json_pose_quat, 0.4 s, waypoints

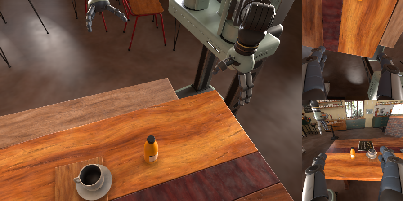R 614 -7 1192, 6 97 -22, 100 -7 -1, 126, tips 0 -75 146, 12 74 147, -12 74 147. L 360 460 1149, 0 0 -100, 0 -100 0, 126, tips 0 75 145, 12 -74 147, -12 -74 147. Camera 821 777 1678, -29 -55 -78, -89 46 1
{"right": {"position": [0.614, -0.007, 1.192], "rotation": [0.428, -0.574, -0.531, -0.453], "gripper": 0.126, "thumb": [0.000, -0.075, 0.146], "index": [0.012, 0.074, 0.147], "middle": [-0.012, 0.074, 0.147]}, "left": {"position": [0.360, 0.460, 1.149], "rotation": [0.000, 1.000, 0.000, 0.000], "gripper": 0.126, "thumb": [0.000, 0.075, 0.145], "index": [0.012, -0.074, 0.147], "middle": [-0.012, -0.074, 0.147]}}

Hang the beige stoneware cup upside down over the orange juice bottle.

{"right": {"position": [0.614, -0.006, 1.178]}, "left": {"position": [0.360, 0.460, 1.135]}}
